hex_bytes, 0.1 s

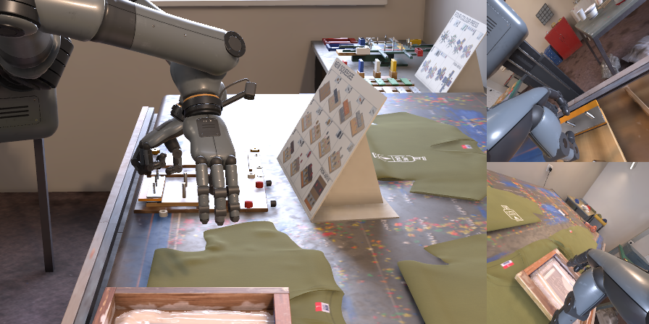R -39 466 1206, -1 100 1, 21 1 -98, 96, tips 17 -13 122, 29 106 123, 6 107 125, -18 107 121. L -191 601 1707, 2 100 -9, 96 0 27, 17, tips 17 -23 108, 26 -69 109, 6 -44 74, -13 -41 65. Base. Camera 657, 0 32 95, 100 0 0

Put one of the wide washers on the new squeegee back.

80080080080080080000080080080080080080080080080080080080080C8C974D7E78106EEE118008008007FE80C800800800800800800800800800800
